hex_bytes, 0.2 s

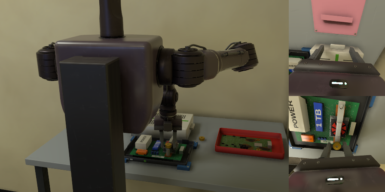R 81 592 1211, 0 100 0, 100 0 -10, 38. L -79 579 1561, 0 100 0, 29 0 96, 85. Base. Camera 1503, -1 30 95, 100 3 0

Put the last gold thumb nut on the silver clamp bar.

80480E7638027FC7E4A6A80080080080080080039C800800800
